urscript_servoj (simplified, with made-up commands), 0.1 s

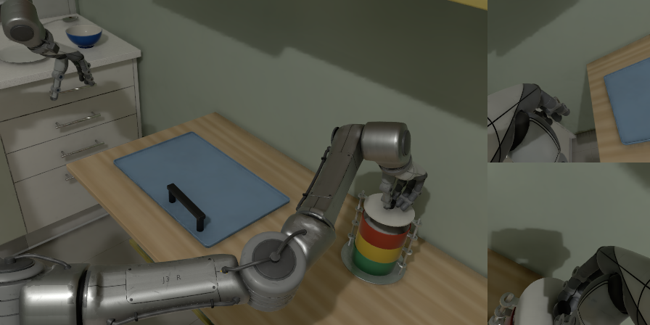R joints 66 72 -41 59 62 -73 30, 742 -678 195, 3 0 -100, 87 -50 2, 13, tips 16 34 134, 25 64 136, 7 61 136, -11 57 131. L joints 96 66 -66 91 -100 81 -133, 666 196 271, 0 0 -100, -100 0 0, 104, tips 9 10 133, 25 -112 135, 6 -113 135, -11 -113 131. Torso joints 592. Base. Camera -154 -698 830, 75 34 -56, 45 -89 7
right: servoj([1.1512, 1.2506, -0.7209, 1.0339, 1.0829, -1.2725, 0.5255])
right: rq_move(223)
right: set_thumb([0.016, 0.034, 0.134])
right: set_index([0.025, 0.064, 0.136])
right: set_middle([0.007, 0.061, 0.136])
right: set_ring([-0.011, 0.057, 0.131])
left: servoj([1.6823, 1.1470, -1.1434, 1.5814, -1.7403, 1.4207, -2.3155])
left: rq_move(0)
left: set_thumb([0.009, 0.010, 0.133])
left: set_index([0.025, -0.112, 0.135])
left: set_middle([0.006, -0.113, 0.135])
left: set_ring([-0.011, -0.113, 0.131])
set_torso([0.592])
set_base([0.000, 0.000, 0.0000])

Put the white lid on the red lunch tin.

right: servoj([1.1097, 1.2569, -0.7303, 1.0612, 1.0869, -1.2369, 0.5523])
right: rq_move(255)
right: set_thumb([0.016, 0.050, 0.129])
right: set_index([0.023, 0.054, 0.132])
right: set_middle([0.006, 0.056, 0.133])
left: servoj([1.6806, 1.1473, -1.1441, 1.5832, -1.7415, 1.4189, -2.3141])
set_torso([0.593])
